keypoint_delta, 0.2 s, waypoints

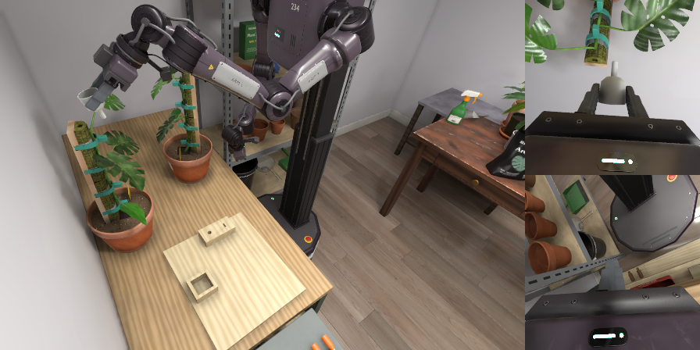R -20 850 1038, 24 87 43, 16 40 -90, 0. L -349 331 572, -67 68 -29, 40 0 -92, 42. Base. Camera 1665, 5 68 73, 100 -8 0

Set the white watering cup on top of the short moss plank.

R500500500499498504500502496 L495505504493495501496495493 B500500500
